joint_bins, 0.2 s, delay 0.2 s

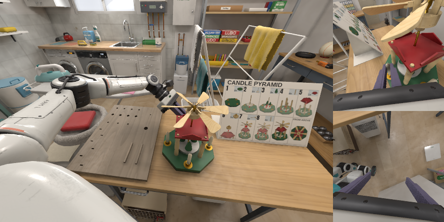R joints 50 124 -57 133 -75 75 -167, 222 -458 133, 0 0 -100, 1 -100 0, 128. L joints 82 48 -95 67 142 -62 -85, 575 179 95, 8 -78 -62, -99 -10 0, 12. Torso joints 390. Base. Head 31 39. Camera 143 45 511, 66 40 -63, 52 -85 0

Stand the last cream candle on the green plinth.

128 128 128 128 128 128 128 255 125 127 129 126 128 129 126 0 128 128 128 128 128 128
